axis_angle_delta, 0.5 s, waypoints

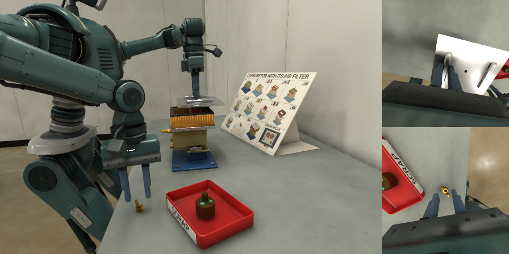R 248 -391 44, 1 0 -100, -99 -17 -1, 30. L 416 -61 213, 0 0 -100, 0 -100 0, 13. Base. Camera 342 -826 295, 6 97 -25, 100 -8 -5

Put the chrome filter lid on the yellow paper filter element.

right position: 0.0 0.0 0.0
left position: -1.1 0.0 0.1; rotation: -1.00 -0.05 0.04 0.2; gripper: 0.0
